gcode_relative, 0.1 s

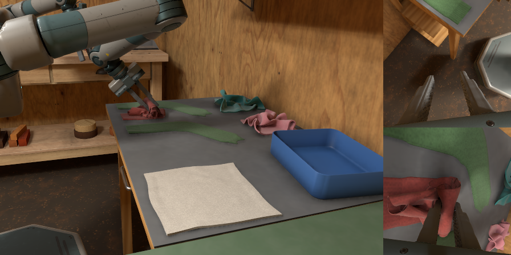R 558 -48 838, 64 -12 -76, 75 -15 65, 21. L 421 335 971, 19 -28 -94, -82 -57 0, 48. Base. Camera 76 -1135 1203, 48 80 -35, 86 -51 3

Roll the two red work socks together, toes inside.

T1 G91 G1 X0.8 Y-0.2 Z-1.2 A-0.5 B-3.0 C0.1 S21.0
